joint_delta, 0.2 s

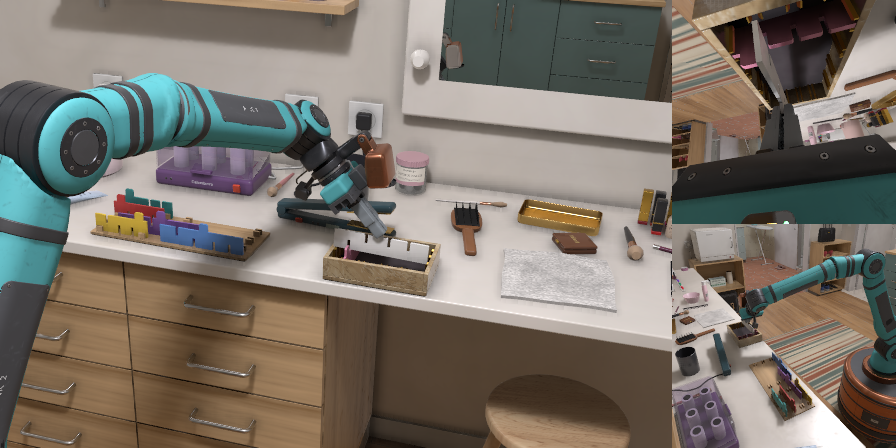R joints 0 23 85 -44 66 91, 912 -140 99, 18 -64 -75, 96 27 0, 3. Camera -255 -737 690, 79 46 -41, 52 -85 3

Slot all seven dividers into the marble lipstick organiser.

R501501502499497502497
